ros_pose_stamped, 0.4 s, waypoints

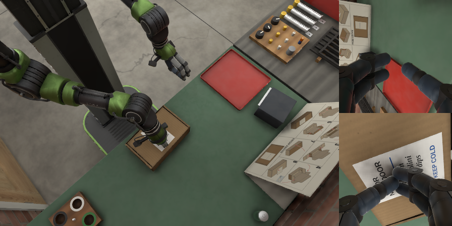R 453 0 88, -10 14 -99, -98 14 12, 0, tips 0 -4 142, 12 5 146, -12 6 146. L 358 220 171, 77 5 -64, -63 -5 -77, 14, tips 0 16 146, 12 -15 146, -12 -15 146. Base. Camera 702 -136 989, -30 24 -92, 69 72 -4
right_pose: {position: {x: 0.4534, y: 0.0002, z: 0.0877}, orientation: {x: -0.651, y: 0.754, z: 0.085, w: 0.009}}
right_gripper: {position: 0.0000}
right_thumb: {thumb_x: 0.0000, thumb_y: -0.0043, thumb_z: 0.1419}
right_index: {index_x: 0.0115, index_y: 0.0051, index_z: 0.1457}
right_middle: {middle_x: -0.0115, middle_y: 0.0062, middle_z: 0.1464}
left_pose: {position: {x: 0.3579, y: 0.2198, z: 0.1711}, orientation: {x: -0.661, y: 0.617, z: -0.294, w: 0.310}}
left_gripper: {position: 0.0141}
left_thumb: {thumb_x: 0.0000, thumb_y: 0.0164, thumb_z: 0.1455}
left_index: {index_x: 0.0115, index_y: -0.0148, index_z: 0.1464}
left_middle: {middle_x: -0.0115, middle_y: -0.0149, middle_z: 0.1463}
base: {forward: 0.0000, left: 0.0000, turn_left: 0.000}

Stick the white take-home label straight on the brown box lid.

right_pose: {position: {x: 0.4390, y: 0.0002, z: 0.0950}, orientation: {x: -0.652, y: 0.754, z: 0.084, w: 0.008}}
right_thumb: {thumb_x: 0.0000, thumb_y: 0.0122, thumb_z: 0.1322}
right_index: {index_x: 0.0115, index_y: -0.0094, index_z: 0.1387}
right_middle: {middle_x: -0.0115, middle_y: -0.0094, middle_z: 0.1384}
left_pose: {position: {x: 0.3614, y: 0.2275, z: 0.1722}, orientation: {x: -0.662, y: 0.617, z: -0.291, w: 0.309}}
left_thumb: {thumb_x: 0.0000, thumb_y: 0.0162, thumb_z: 0.1452}
left_index: {index_x: 0.0115, index_y: -0.0146, index_z: 0.1463}
left_middle: {middle_x: -0.0115, middle_y: -0.0142, middle_z: 0.1461}
base: {forward: 0.0000, left: 0.0001, turn_left: 0.000}
